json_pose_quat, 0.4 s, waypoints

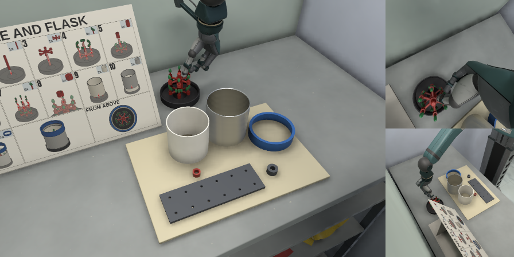R 747 95 68, -5 60 -80, 19 -78 -59, 3, tips 21 21 124, 20 40 114, 5 40 64. Base. Camera 131 447 573, 61 -34 -72, -50 -87 -1
{"arm": {"position": [0.747, 0.095, 0.068], "rotation": [0.316, -0.944, -0.099, -0.007], "gripper": 0.003, "thumb": [0.021, 0.021, 0.124], "index": [0.020, 0.040, 0.114], "middle": [0.005, 0.040, 0.064]}, "base": [0.000, 0.000, 0.000]}

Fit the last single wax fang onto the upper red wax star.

{"arm": {"rotation": [0.315, -0.944, -0.099, -0.006], "gripper": 0.007, "thumb": [0.023, 0.017, 0.124], "index": [0.020, 0.039, 0.113]}}
